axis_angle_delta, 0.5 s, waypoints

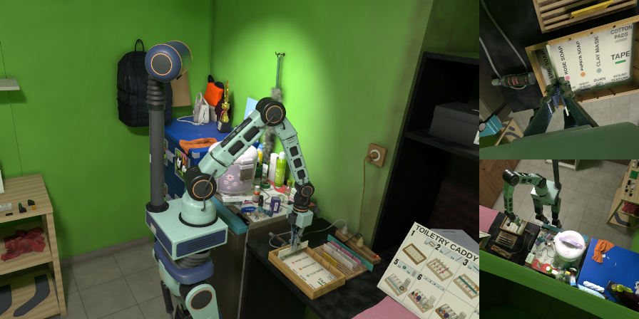R 421 -144 18, -1 0 -100, 1 -100 0, 3. Base. Camera -542 -1033 920, 54 75 -38, 83 -55 8

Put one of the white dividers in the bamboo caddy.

position: 0.1 0.1 -0.1; rotation: -0.21 -0.29 -0.93 0.9; gripper: 0.0
base: 0.0 0.0 0.0
